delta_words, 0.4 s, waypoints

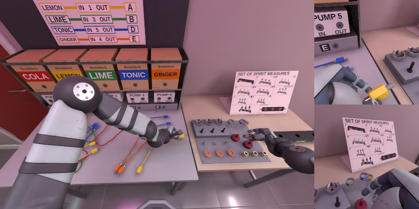R 409 462 272, -37 77 52, 82 0 57, 16, tips 12 19 104, 13 60 106, 5 37 62, -8 34 56. L 115 546 305, 70 71 -8, 10 -20 -97, 5, tips 14 -27 104, 13 -51 105, 6 -37 53, -9 -36 47. Base. Head 0 45. Camera 648, 0 71 71, 100 0 0

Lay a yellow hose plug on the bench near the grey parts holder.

R right 0 close 1t500500500i500500500m500500501r500500500 L right 5 down 59 near 16 tipaway 3 cw 1 tipleft 5 close 5t502473488i505526487m500500500r500501500 B500500500
